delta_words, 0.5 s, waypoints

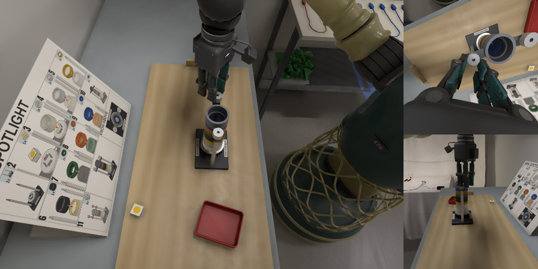R 46 441 403, 1 100 0, -60 0 -80, 24. Camera 655, 4 85 52, 100 -5 0

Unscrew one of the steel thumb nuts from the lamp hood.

R right 7 away 6 cw 26 open 15
